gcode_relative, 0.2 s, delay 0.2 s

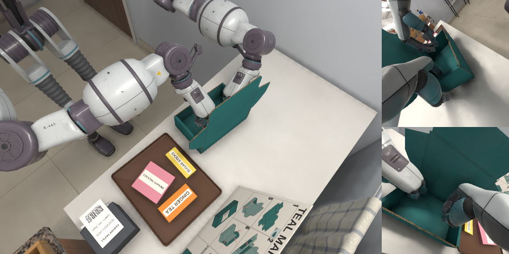R 710 69 83, -9 4 -99, 96 -28 -10, 0, tips 22 54 152, 30 75 153, 6 64 154. L 791 213 24, 27 -2 -96, 16 99 2, 17, tips 19 -38 152, 30 -74 152, 5 -79 153. Base. Camera 914 -289 820, -25 37 -89, 83 55 0

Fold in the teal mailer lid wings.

T1 G91 G1 X4.7 Y-1.2 Z-19.3 A-0.1 B0.3 C0.0 S0.0
T1 M100 (index) 0.0 -2.2 0.4
T2 G91 G1 X-0.1 Y-0.3 Z1.4 A-0.5 B-0.1 C-0.3 S32.4
T2 M100 (index) -0.6 -2.0 0.2
T2 M100 (middle) -0.1 0.2 1.2
